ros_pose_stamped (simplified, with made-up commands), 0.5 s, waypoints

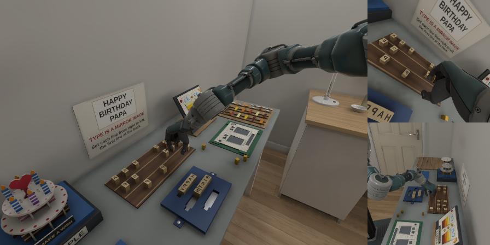R 510 -232 874, 0 0 -100, 96 -27 0, 21, tips 15 22 124, 15 72 125, 7 44 74, -10 40 66, -21 39 59. Base. Camera 344 265 1284, 24 -84 -49, -96 -28 1
pose: {position: {x: 0.5103, y: -0.2315, z: 0.8739}, orientation: {x: 0.798, y: 0.603, z: 0.001, w: 0.000}}
gripper: {position: 0.0213}
thumb: {thumb_x: 0.0154, thumb_y: 0.0216, thumb_z: 0.1241}
index: {index_x: 0.0154, index_y: 0.0720, index_z: 0.1254}
middle: {middle_x: 0.0065, middle_y: 0.0439, middle_z: 0.0737}
ring: {ring_x: -0.0099, ring_y: 0.0401, ring_z: 0.0661}
little: {little_x: -0.0211, little_y: 0.0393, little_z: 0.0594}
base: {forward: 0.0000, left: 0.0000, turn_left: 0.000}

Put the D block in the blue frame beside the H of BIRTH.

pose: {position: {x: 0.5867, y: -0.3150, z: 0.8603}, orientation: {x: 0.793, y: 0.610, z: 0.000, w: -0.002}}
gripper: {position: 0.0217}
thumb: {thumb_x: 0.0154, thumb_y: 0.0212, thumb_z: 0.1241}
index: {index_x: 0.0154, index_y: 0.0723, index_z: 0.1247}
middle: {middle_x: 0.0065, middle_y: 0.0439, middle_z: 0.0738}
ring: {ring_x: -0.0100, ring_y: 0.0401, ring_z: 0.0657}
little: {little_x: -0.0208, little_y: 0.0393, little_z: 0.0593}
